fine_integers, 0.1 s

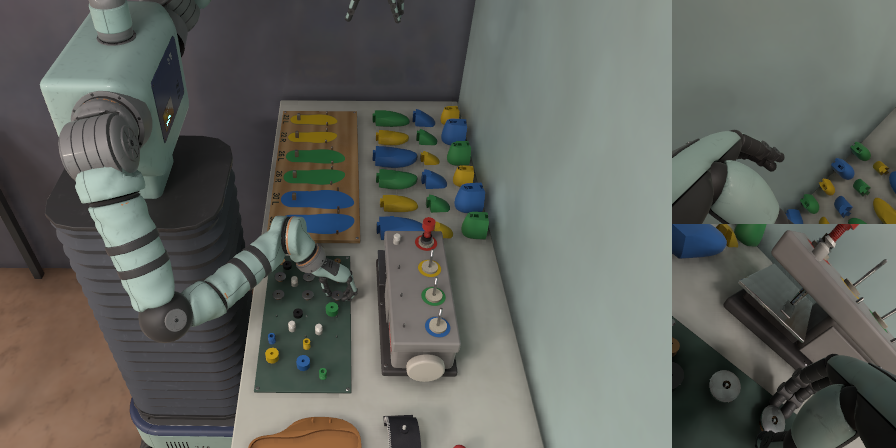R 403 -176 861, 0 -1 -100, 98 -17 0, 22, tips 13 22 105, 20 56 105, 6 56 105. L 471 144 1347, 0 0 -100, -100 0 0, 81, tips 13 10 103, 18 -89 104, 3 -90 105. Base. Camera 411 -997 1873, -1 72 -70, 100 1 0
40322,-17596,86122,24036,20179,-63,2174,1285,2206,10453,1974,5644,10520,550,5637,10503,47083,14350,134726,22210,-22193,-12,8060,1269,1029,10332,1784,-8901,10427,344,-8950,10525,0,0,0

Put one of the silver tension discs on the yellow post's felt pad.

40315,-17596,87378,24038,20179,-64,597,1185,2206,10453,2074,5644,10520,551,5637,10603,47112,14337,134720,22212,-22193,-18,8060,1269,1029,10332,1784,-8901,10427,344,-8950,10525,4,7,1
